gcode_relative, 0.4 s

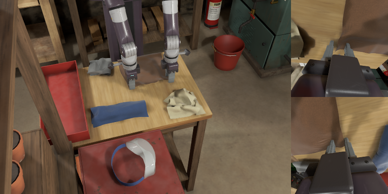R 542 -90 813, -3 0 -100, 100 1 -3, 33. L 545 109 813, -3 0 -100, -100 0 3, 37. Base. Camera 1597 -250 1874, -66 14 -74, 24 97 -3

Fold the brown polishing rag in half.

T1 G91 G1 X0.3 Y-0.1 Z-1.1
T2 G91 G1 X0.0 Y0.0 Z0.0 A0.0 B0.0 C0.0 S32.5
